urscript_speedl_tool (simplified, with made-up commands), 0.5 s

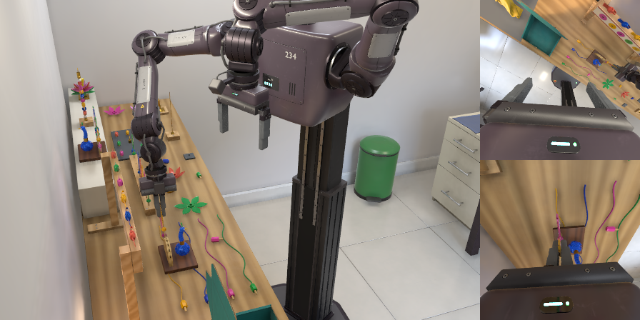R -252 961 1326, 7 97 -23, 95 0 30, 4. L 8 524 1020, 0 100 0, -73 0 68, 110. Base. Camera 1083, 0 50 87, 100 0 0

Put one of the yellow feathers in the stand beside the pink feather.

right: speedl(in_tool([-0.011, 0.000, 0.019, 0.00, 0.00, 0.00]), a=5)
right: rq_move(255)
left: speedl(in_tool([0.000, 0.000, 0.000, 0.00, 0.00, 0.00]), a=5)
left: rq_move(0)
set_base([0.000, 0.000, 0.000])
